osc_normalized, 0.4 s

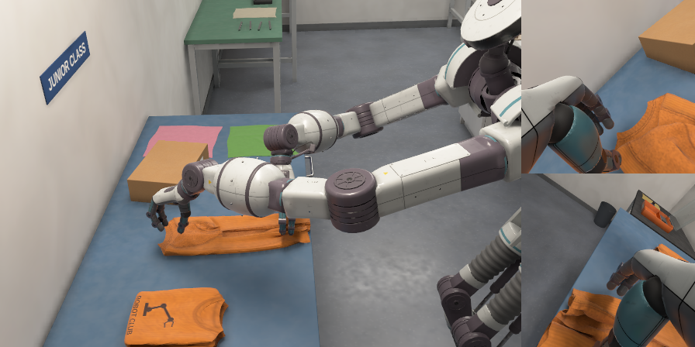R 664 -39 864, 0 0 -100, 4 100 0, 96, tips 21 0 153, 30 116 155, 5 116 154. L 1012 34 901, 8 -3 -100, -93 37 -9, 36, tips 22 -29 153, 30 -86 154, 6 -86 155. Base. Camera 687 1425 1892, 3 -86 -51, -100 -2 -4

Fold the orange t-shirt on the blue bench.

[0.000, 0.000, 0.000, 0.000, 0.000, 0.000, -0.61, 0.000, 0.000, 0.000, 0.000, 0.000, 0.000, 0.000, 0.000, 0.000, 0.013, 0.038, 0.001, -0.006, -0.006, 0.026, 0.39, 0.000, 0.000, 0.000, 0.000, 0.000, 0.000, 0.000, 0.000, 0.000, 0.000, 0.000, 0.000]
